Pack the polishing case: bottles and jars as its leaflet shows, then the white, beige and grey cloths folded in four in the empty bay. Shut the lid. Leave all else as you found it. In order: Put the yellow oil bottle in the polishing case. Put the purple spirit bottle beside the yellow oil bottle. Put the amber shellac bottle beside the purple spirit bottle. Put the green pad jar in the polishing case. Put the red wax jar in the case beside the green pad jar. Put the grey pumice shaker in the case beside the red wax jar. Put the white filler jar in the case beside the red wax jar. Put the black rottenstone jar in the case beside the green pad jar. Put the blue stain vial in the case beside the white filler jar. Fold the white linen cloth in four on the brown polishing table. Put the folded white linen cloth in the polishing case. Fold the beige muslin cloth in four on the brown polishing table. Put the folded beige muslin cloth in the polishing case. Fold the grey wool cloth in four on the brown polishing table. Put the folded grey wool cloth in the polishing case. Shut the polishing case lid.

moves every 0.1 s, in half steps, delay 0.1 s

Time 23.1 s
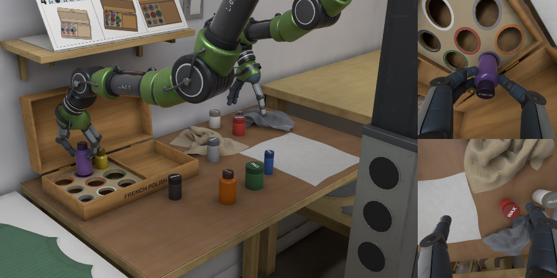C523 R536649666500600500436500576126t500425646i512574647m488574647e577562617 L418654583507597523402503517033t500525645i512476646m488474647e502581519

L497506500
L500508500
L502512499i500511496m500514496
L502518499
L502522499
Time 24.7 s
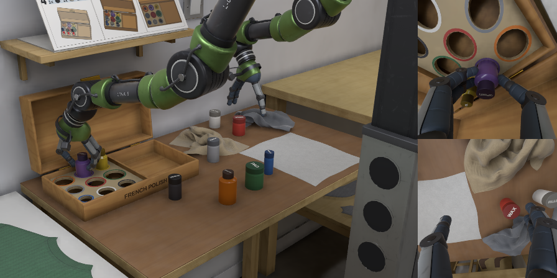C523 R536649666500600500436500576126t500425646i512574647m488574647e577562617 L418662583506597525401502517033t500526645i512476646m488474647e499579520

Lt500501500i500498500m500499500
Lt500502500i500497500m500497500
Lt500503500i500496500m500496500
Lt500506500i500494500m500494500
Lm500496499
Li500496500
hold
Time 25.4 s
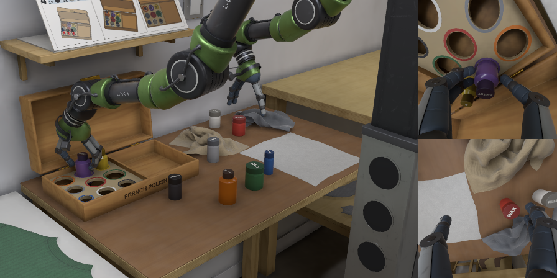C523 R536649666500600500436500576126t500425646i512574647m488574647e577562617 L418662583507597524401503517046t500532645i512470646m488468647e499579520

hold
L503474498
L504450495
L510430476501500502500
L520426453
L541434434502500503500
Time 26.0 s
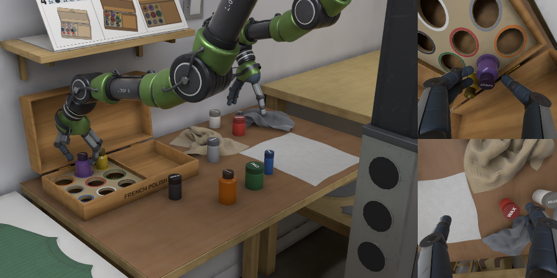C523 R536649666500600500436500576126t500425646i512574647m488574647e577562617 L418656582506597525401502516049t500533645i512468646m488467646e502581518

L561448427502500503500t500502500i500498500m500499500
L586466441
L605482461501498502500i500498500m500498500
L615492479i500498500
L621498487502496499500t500502500i500498500m500498500
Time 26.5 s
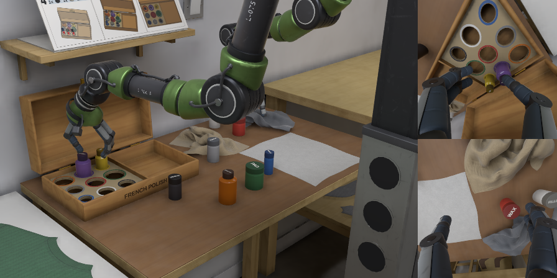C523 R536649666500600500436500576126t500425646i512574647m488574647e577562617 L431646570504596526401500516052t500535645i512466646m488466646e519588506

L621500489
L622500491502496499500t500502500i500498500m500498500
L621500489
L621500489502496499500t500502500i500498500m500498500
L621500489
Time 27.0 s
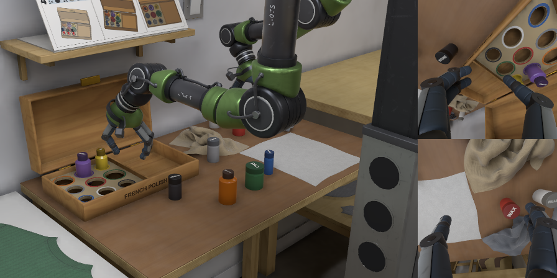C523 R536649666500600500436500576126t500425646i512574647m488574647e577562617 L456646568503596527401500513056t500537645i512464646m488464646e537590494

L621500489502498499500t500502500i500498500m500498500
L621500489502498499500
L621500489502496499500t500502501i500498501m500498501
L621500489
L621502489502496499500t500502500i500498500m500498500
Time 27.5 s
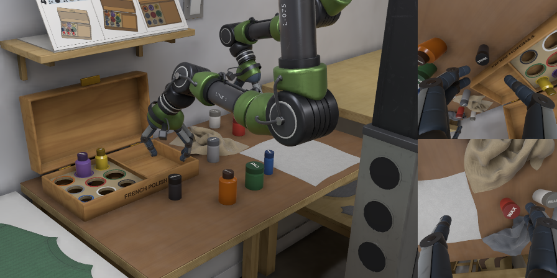C523 R536649666500600500436500576126t500425646i512574647m488574647e577562618 L481646566503596528401500511060t500539645i512462646m488462646e547587478

L621502489
L618504489503498498500t500502500i500498500m500498500
L611520489503498498500t500501500
L599540490i500499500
L574562493
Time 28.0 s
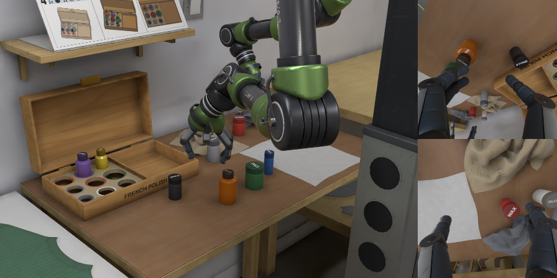C523 R536649666500600500436500576126t500425646i512574647m488574647e577562618 L506647564502596529400500509065t500542645i512459647m488459647e543584463

L548576495
L528574497
L518564497500500500500
L510540497
L506520498
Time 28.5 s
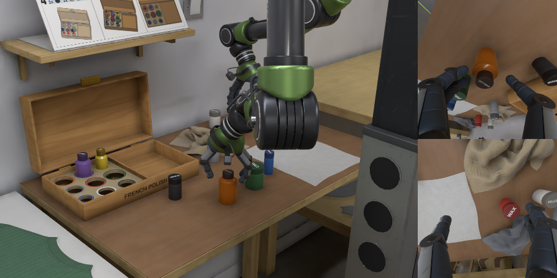C523 R536649666500600500436500576126t500425646i512574647m488574647e577562618 L517661563503596529400500508066t500542645i512459647m488459647e537584463

hold
Lt500496500i500504500m500504500
Lt500495500i500505500m500505500
Lt500495500i500505500m500505500
Lt500495500i500505500m500505500
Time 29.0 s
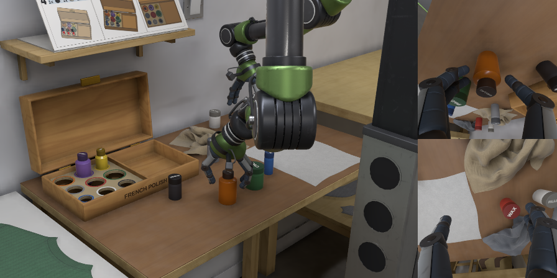C523 R536649666500600500436500576126t500425646i512574647m488574647e577562618 L517664563502596529400500508060t500539645i512462647m488462647e536584463

Lt500495500i500505500m500505500
Lt500495500i500505500m500505500
Lt500495500i500505500m500505500
Lt500495500i500505500m500505500
Lt500495500i500505500m500505500
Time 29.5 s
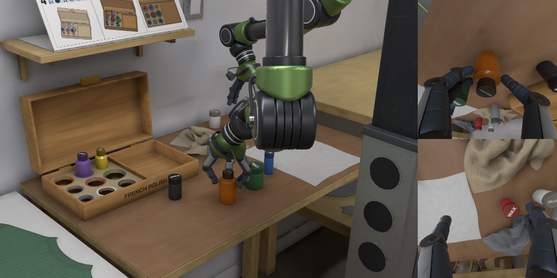C523 R536649666500600500436500576126t500425646i512574647m488574647e577562618 L517664563502596529400500508046t500532646i512469647m488468647e536584463

Lt500499500i500501500m500506500
Lt500497499i500503499m500503499
Lt500491497i500508498m500506498
Lt500484496i500512497m500510497
Lt500484495i500512497m500511497
Lt500485496i500513497m500512497
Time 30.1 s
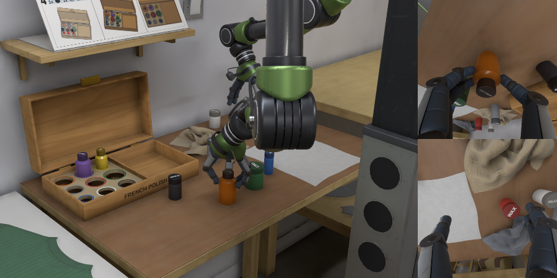C523 R536649666500600500436500576126t500425646i512574647m488574647e577562618 L517664563502596529400500508040t500528645i512471647m488472647e536584463

hold
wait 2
L502476499
L502450499
L497422500
L489408498
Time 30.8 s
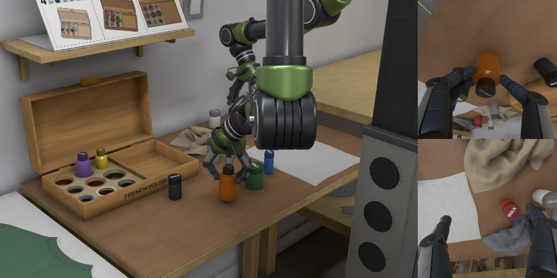C523 R536649666500600500436500576126t500425646i512574647m488574647e577562618 L517659563502596529400500508039t500528645i512471647m488472647e536584463

L462412495
L435428492
L410454491
L394476490
L385490491
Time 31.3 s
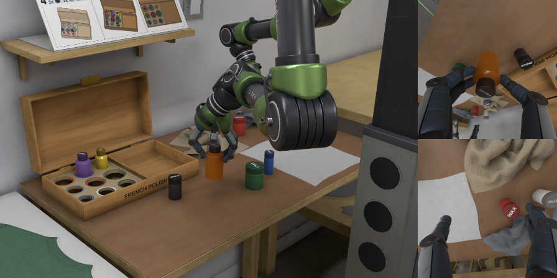C523 R536649666500600500436500576126t500425646i512574647m488574647e577562618 L506645563503596529400501508039t500528645i512471647m488472647e543583461

L383498491
L383500488
L383498488
L383498488
L383500491
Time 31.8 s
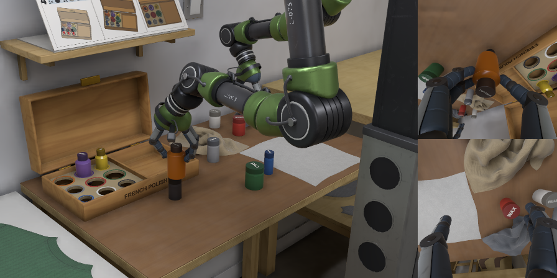C523 R536649666500600500436500576126t500425646i512574647m488574647e577562618 L481644561503596529400501508039t500528645i512471647m488472647e551586474

L384502493
L384506493
L383506495
L384508497
L384508497
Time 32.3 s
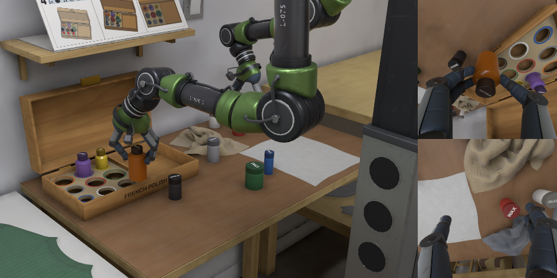C523 R536649666500600500436500576126t500425646i512574647m488574647e577562618 L456646560503596529400500508039t500528645i512471647m488472647e543589489

L384510497
L384510500
L384510500
L385510504
L389512511
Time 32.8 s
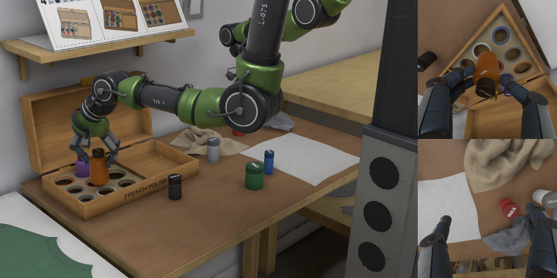C523 R536649666500600500436500576126t500425646i512574647m488574647e577562617 L432649560503596529400500508039t500528645i512471647m488472647e526589501

L400514525500500500500
L414514538499500498500
L431514547
L449512549499500498500
L463510541
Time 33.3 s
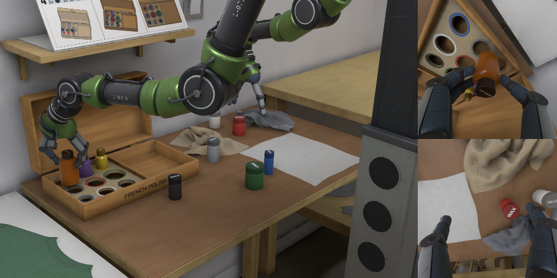C523 R536649666500600500436500576126t500425646i512574647m488574647e577562617 L412653567504596529400502509039t500528645i512471647m488472647e505584510

L473506532499500498500
L486504518
hold
hold
hold
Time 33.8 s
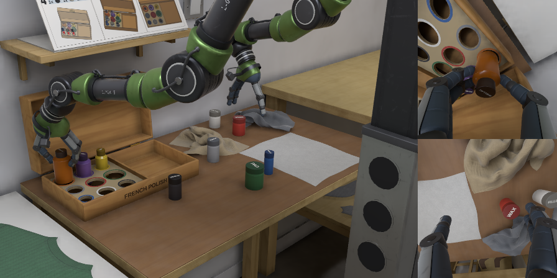C523 R536649666500600500436500576126t500425646i512574647m488574647e577563617 L407654572505596528400503509039t500528645i512471647m488472647e497579516

hold
hold
hold
L504496499
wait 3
L501496502500500503500
L500498503498500504500
L500502503
L500506500
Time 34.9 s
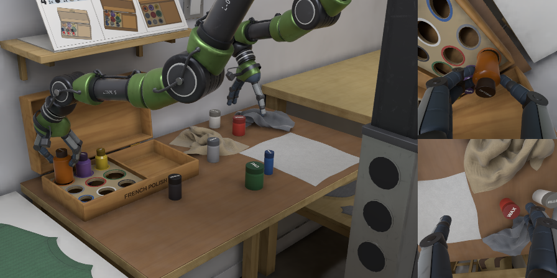C523 R536649666500600500436500576126t500425646i512574647m488574647e577562617 L407654573504596528400502509039t500528645i512471647m488472647e497579516

L502512499
L502518499
L502522499
L502524499
L502524499
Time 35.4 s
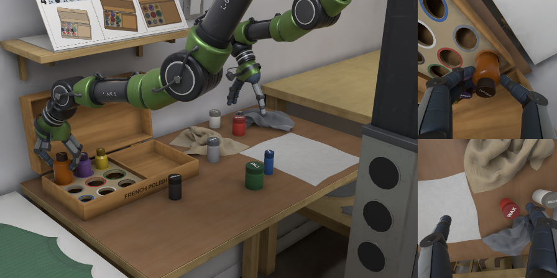C523 R536649666500600500436500576126t500425646i512574647m488574647e577562617 L407658573504596527400501509039t500528645i512471647m488472647e496579516

L502522499
L503514498
L503506498
hold
hold
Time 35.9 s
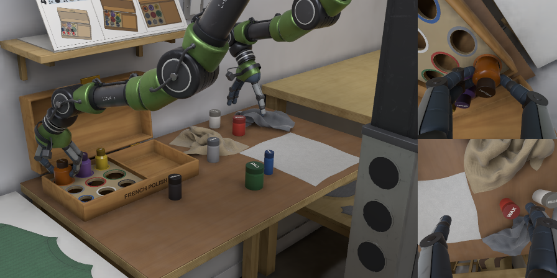C523 R536649666500600500436500576126t500425646i512574647m488574647e577562617 L407662573504596527400501509039t500528645i512471647m488472647e494578517

hold
Lt500493499i500507499m500507499
L502496499t500499500i500501500m500501500
L502494499t500501500i500498500m500498500
Lt500502500i500497500m500497500
Lt500503500i500496500m500496500
Lt500506500i500495500m500495500
Li500497500
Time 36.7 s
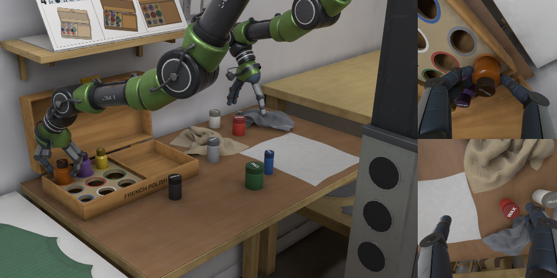C523 R536649666500600500436500576126t500425646i512574647m488574647e577562617 L407662573504596527400501509047t500531645i512467647m488468647e494578517

hold
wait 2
L502474499
L505450494
L511432475
L522428452
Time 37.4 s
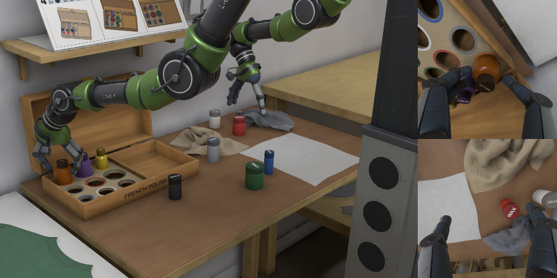C523 R536649666500600500436500576126t500425646i512574647m488574647e577562617 L407659573503596527400501509054t500536645i512465647m488465647e496578517

L542436435
L562448433498500501500t500501501i500499500m500499500
L587468457
L604484487496502501500t500502500m500498500
L616494510493504500500i500499500
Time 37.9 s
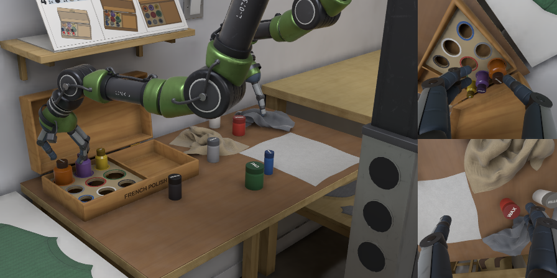C523 R536649666500600500436500576126t500425646i512574647m488574647e577562617 L416647562503596527400500508055t500537646i512464647m488465647e510586508

L620498522493504500500i500498500
L621502524493502500500t500501500
L619502525493502500500t500501500i500498500m500499500
L618502523
L618500523496504501500t500501500m500498500
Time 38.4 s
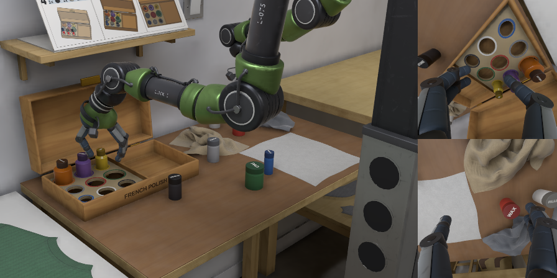C523 R536649666500600500436500576126t500425646i512574647m488574647e577562617 L440646565502598522401500510058t500538645i512463647m488463647e527589501

L620502522496504501500t500501500i500499500
L618502523493504500500t500502500i500498500m500498500
L619502525493502500500
L619502525493502500500t500502500
L618502523m500499500
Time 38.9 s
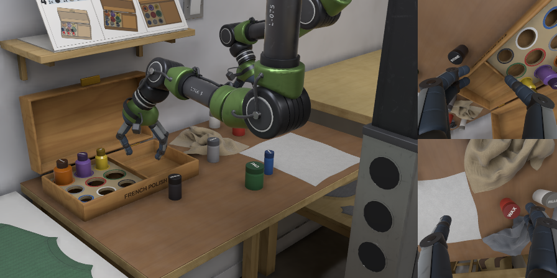C523 R536649666500600500436500576126t500425646i512574647m488574647e577562617 L465647570502598517401500512062t500540645i512461647m488461647e538590493

L620502522494502499500i500499500m500498500
L618500523496504501500t500501500
L618502523493504500500t500501500i500498500
L618502523
L618502523493502500500t500502500i500498500m500499500
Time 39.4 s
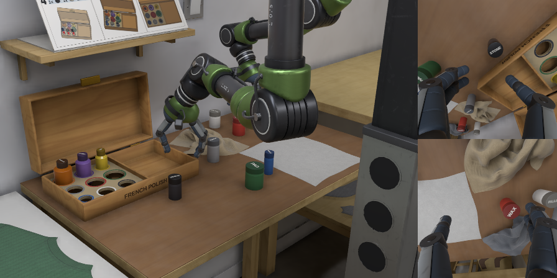C523 R536649666500600500436500576126t500425646i512574647m488574647e577562618 L490647576501599513401499514065t500541645i512460647m488460647e539589486

L618502523494502499500
L618502523493502500500m500498500
L620502522494504499500i500499500
L618504523494504499500t500501500i500499500
L613518520494502499500
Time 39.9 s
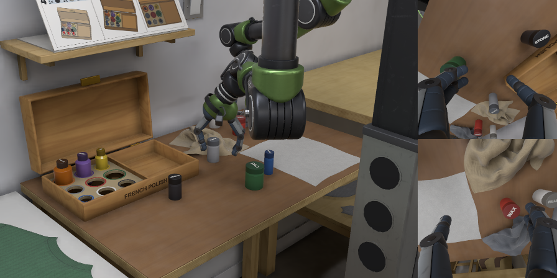C523 R536649666500600500436500576126t500425646i512574647m488574647e577562618 L514648581500600508401499516068t500543645i512458647m488458647e536589487

L602536518494502499500i500499500
L578556513
L553570509
L532570504
L520562500
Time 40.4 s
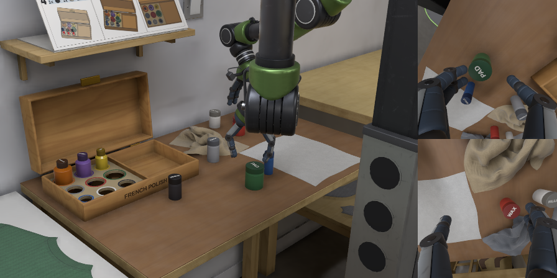C523 R536649666500600500436500576126t500425646i512574647m488574647e577562618 L534656584500600505401499517069t500544645i512457647m488458647e535590494

L513540498
hold
hold
Lt500496500i500504500m500504500
Lt500495500i500505500m500505500
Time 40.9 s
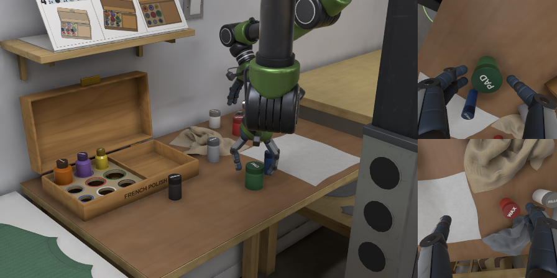C523 R536649666500600500436500576126t500425646i512574647m488574647e577562618 L537665585500600505401500517069t500544645i512457647m488458647e536590497

Lt500495500i500505500m500505500
Lt500495500i500505500m500505500
Lt500495500i500505500m500505500
Lt500495500i500505500m500505500
Lt500495500i500505500m500505500
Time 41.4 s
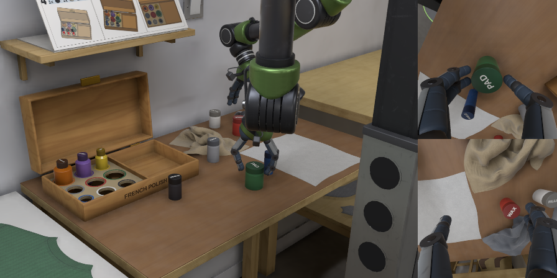C523 R536649666500600500436500576126t500425646i512574647m488574647e577562618 L537665585501600505401500517055t500537645i512464647m488464647e536590496

Lt500495500i500505500m500505500
Lt500495500i500505500m500505500
Lt500501500i500505500m500501500
Lt500497499i500503499m500503499
Lt500490497i500506498m500507498
Lt500483496i500510498m500511498
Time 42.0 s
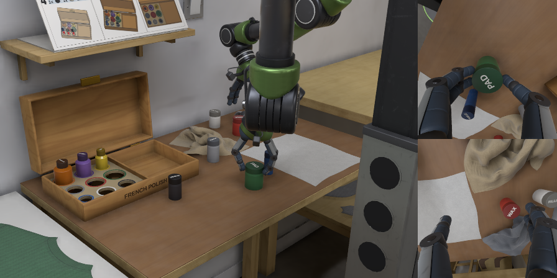C523 R536649666500600500436500576126t500425646i512574647m488574647e577562618 L537665585501600505401500517046t500533645i512470647m488469647e536590496

Lt500483496i500511498m500512498
Li500512497m500512497
Lm500513497
Lt500486496
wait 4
L499500498
hold
hold
hold
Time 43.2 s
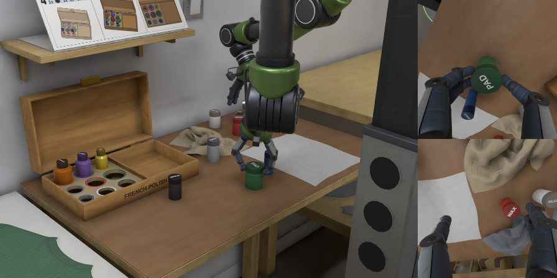C523 R536649666500600500436500576126t500425646i512574647m488574647e577562618 L536665585501600505401500517044t500530645i512470646m488469647e536590497

L499474498
L499448498
L496420498
L488406497
L458412496
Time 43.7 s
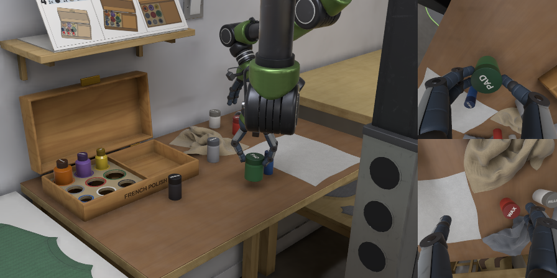C523 R536649666500600500436500576126t500425646i512574647m488574647e577562618 L536656585501600505401500517044t500530645i512470646m488469647e535590495

L428430495
L401458493
L388478492
L381492492
L379496493
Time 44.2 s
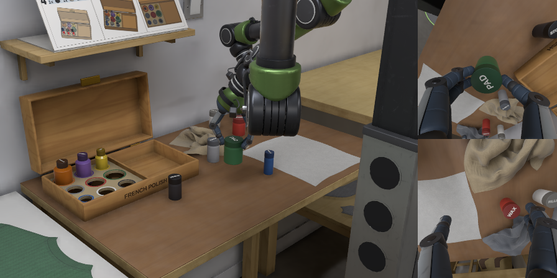C523 R536649666500600500436500576126t500425646i512574647m488574647e577562618 L519645584501600505401500517044t500530645i512470646m488469647e535590492

L378498492
L378498492
L380500491
L379502489
L380506488
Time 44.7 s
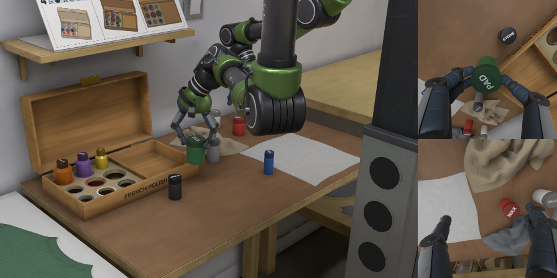C523 R536649666500600500436500576126t500425646i512574647m488574647e577562617 L493645583501600505401500517044t500530645i512470646m488469647e536590494

L381508485
L381510485
L381510482
L381508482
L382510484
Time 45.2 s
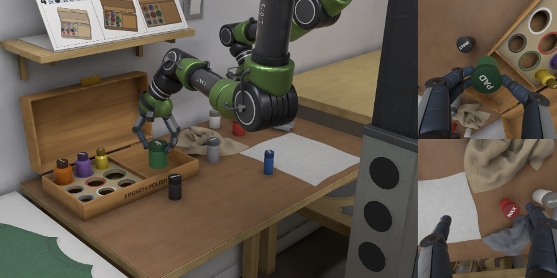C523 R536649666500600500436500576126t500425646i512574647m488574647e577562617 L468647580501600505401500517044t500530645i512470646m488469647e532590500

L387514490
L396518499
L414522510
L432526519
L452526522
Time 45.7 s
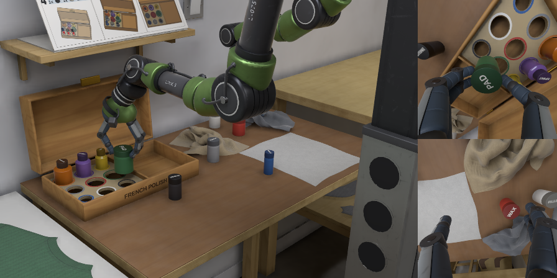C523 R536649666500600500436500576126t500425646i512574647m488574647e577562617 L445651580501600505401500517044t500530645i512470646m488469647e522588510

L465520520
L479512512
L492504506
hold
hold
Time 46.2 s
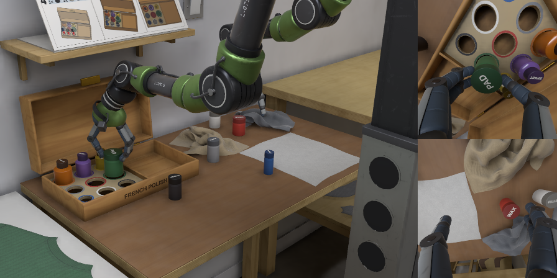C523 R536649666500600500436500576126t500425646i512574647m488574647e577562617 L439655583501600505401500517044t500530645i512470646m488469647e516586515

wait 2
L502498499500500497500
L503500500
L502502499
L502506499
L502512499
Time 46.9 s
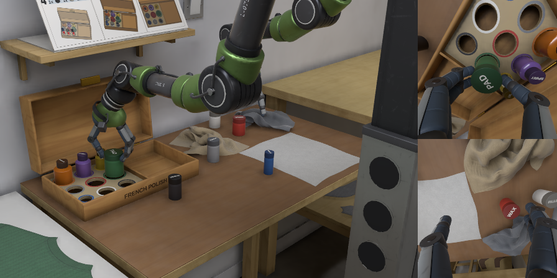C523 R536649666500600500436500576126t500425646i512574647m488574647e577562617 L440655583502600505401501517044t500530645i512470646m488469647e516585516

L502520499
L502524499
L502524499
L502524499
L502522499
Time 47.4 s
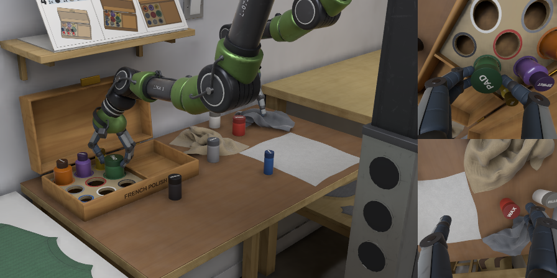C523 R536649666500600500436500576126t500425646i512574647m488574647e577562617 L440660583502600505401501517044t500530645i512470646m488469647e515585516

L502516499
L502508499
hold
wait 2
Lt500493499i500506499m500507499
L502496499t500500501i500501500m500501500
